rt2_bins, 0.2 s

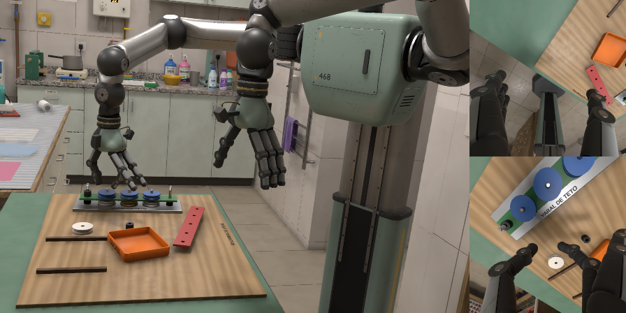R 558 -413 109, 1 0 -100, -36 93 -1, 32, tips 0 -26 145, 23 101 130, 0 24 147, -23 101 130. L 542 62 263, 0 0 -100, 0 -100 0, 126, tips 0 76 145, 23 -74 147, 0 -74 147, -23 -74 147. Base. Camera 1247 709 527, -70 -67 -24, -71 70 9

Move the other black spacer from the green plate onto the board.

0 130 97 128 129 128 51 191 128 128 128 128 128 128 128 128 128 128 128 128 128 128 128 128 128 128 0 128 128 128 128 128 128 128 128 128 128 128 128 128 128 128
